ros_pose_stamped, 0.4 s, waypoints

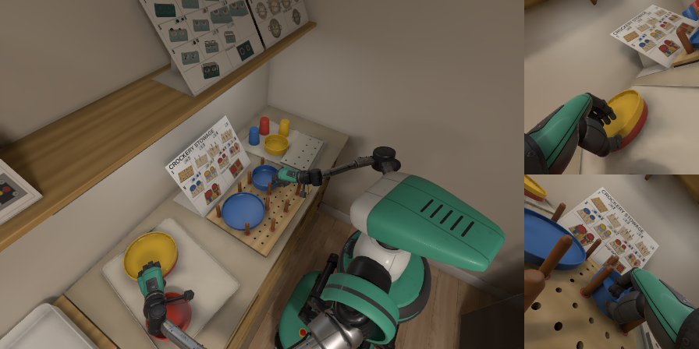R 529 -205 936, 43 2 -90, 88 20 42, 0, tips 18 42 123, 21 57 125, 8 51 125, -12 50 121, -27 57 109. L 659 420 945, 43 -23 -87, -76 43 -49, 29, tips 15 -25 124, 21 -69 125, 4 -68 125, -13 -69 122, -28 -71 110. Base. Camera 190 495 1895, 34 -56 -75, -83 -55 4
right_pose: {position: {x: 0.5285, y: -0.2047, z: 0.9358}, orientation: {x: 0.617, y: 0.756, z: 0.147, w: 0.163}}
right_gripper: {position: 0.0000}
right_thumb: {thumb_x: 0.0181, thumb_y: 0.0415, thumb_z: 0.1226}
right_index: {index_x: 0.0212, index_y: 0.0573, index_z: 0.1246}
right_middle: {middle_x: 0.0081, middle_y: 0.0508, middle_z: 0.1253}
right_ring: {ring_x: -0.0120, ring_y: 0.0503, ring_z: 0.1210}
right_little: {little_x: -0.0271, little_y: 0.0574, little_z: 0.1086}
left_pose: {position: {x: 0.6593, y: 0.4197, z: 0.9451}, orientation: {x: -0.487, y: 0.836, z: -0.215, w: 0.133}}
left_gripper: {position: 0.0286}
left_thumb: {thumb_x: 0.0152, thumb_y: -0.0247, thumb_z: 0.1241}
left_index: {index_x: 0.0206, index_y: -0.0692, index_z: 0.1251}
left_middle: {middle_x: 0.0036, middle_y: -0.0676, middle_z: 0.1252}
left_ring: {ring_x: -0.0126, ring_y: -0.0689, ring_z: 0.1216}
left_little: {little_x: -0.0276, little_y: -0.0708, little_z: 0.1096}
base: {forward: 0.0000, left: 0.0000, turn_left: 0.000}

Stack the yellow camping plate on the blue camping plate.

right_pose: {position: {x: 0.5285, y: -0.2046, z: 0.9366}, orientation: {x: 0.618, y: 0.755, z: 0.149, w: 0.164}}
right_thumb: {thumb_x: 0.0150, thumb_y: 0.0714, thumb_z: 0.1056}
right_index: {index_x: 0.0199, index_y: 0.0399, index_z: 0.1166}
right_middle: {middle_x: 0.0051, middle_y: 0.0391, middle_z: 0.1191}
right_ring: {ring_x: -0.0117, ring_y: 0.0461, ring_z: 0.1189}
right_little: {little_x: -0.0272, little_y: 0.0577, little_z: 0.1084}
left_pose: {position: {x: 0.6584, y: 0.4158, z: 0.9232}, orientation: {x: -0.487, y: 0.836, z: -0.215, w: 0.133}}
left_gripper: {position: 0.0161}
left_thumb: {thumb_x: 0.0152, thumb_y: -0.0301, thumb_z: 0.1241}
left_index: {index_x: 0.0206, index_y: -0.0625, index_z: 0.1251}
left_middle: {middle_x: 0.0037, middle_y: -0.0598, middle_z: 0.1248}
left_ring: {ring_x: -0.0126, ring_y: -0.0605, ring_z: 0.1216}
left_little: {little_x: -0.0276, little_y: -0.0615, little_z: 0.1096}
base: {forward: 0.0004, left: 0.0003, turn_left: 0.000}
